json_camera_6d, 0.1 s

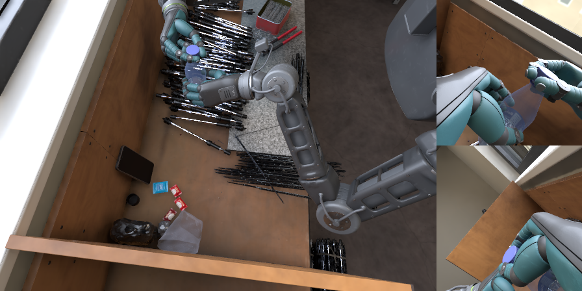R -46 -202 578, 73 66 -15, -67 68 -29, 0, tips 18 36 122, 17 55 122, 6 45 58, -10 43 56. L -58 -174 653, -56 -44 70, 78 -57 26, 40, tips 15 -18 125, 22 -73 125, 4 -73 125, -13 -72 121. Base. Camera 775, 0 -39 -92
{"right": {"position": [-0.046, -0.202, 0.578], "rotation": [0.090, -0.318, -0.944, -0.673, 0.679, -0.293], "gripper": 0.000, "thumb": [0.018, 0.036, 0.122], "index": [0.017, 0.055, 0.122], "middle": [0.006, 0.045, 0.058], "ring": [-0.010, 0.043, 0.056]}, "left": {"position": [-0.058, -0.174, 0.653], "rotation": [-0.289, -0.690, -0.663, 0.778, -0.573, 0.257], "gripper": 0.040, "thumb": [0.015, -0.018, 0.125], "index": [0.022, -0.073, 0.125], "middle": [0.004, -0.073, 0.125], "ring": [-0.013, -0.072, 0.121]}, "base": [0.000, 0.000, 0.000]}

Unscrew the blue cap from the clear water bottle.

{"right": {"position": [-0.042, -0.206, 0.578], "rotation": [0.095, -0.323, -0.941, -0.620, 0.721, -0.310], "gripper": 0.000, "thumb": [0.021, 0.074, 0.100], "index": [0.024, 0.023, 0.103], "middle": [0.006, 0.045, 0.062], "ring": [-0.010, 0.044, 0.056]}, "left": {"position": [-0.057, -0.174, 0.654], "rotation": [-0.262, -0.702, -0.662, 0.820, -0.523, 0.231], "gripper": 0.026, "thumb": [0.019, -0.067, 0.103], "index": [0.020, -0.045, 0.116], "middle": [0.004, -0.060, 0.121], "ring": [-0.012, -0.066, 0.120]}, "base": [0.000, 0.000, 0.000]}
